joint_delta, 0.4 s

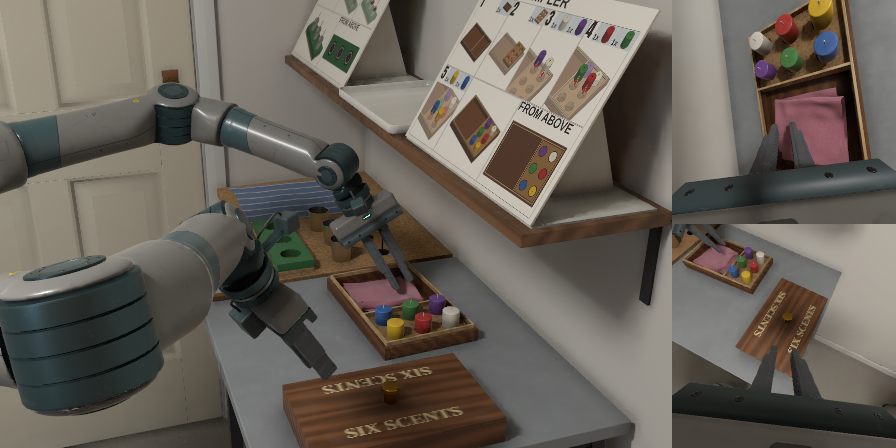R joints 124 57 -122 134 -107 58 -118, 566 -240 161, 50 18 -85, 34 -94 0, 25. L joints 95 28 -108 71 88 -49 -44, 849 172 41, 44 -19 -88, -90 -5 -44, 20. Torso joints 569. Base. Camera 324 -1124 751, 27 88 -39, 95 -30 -1

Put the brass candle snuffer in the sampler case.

L507500500501463526518500 B500500500
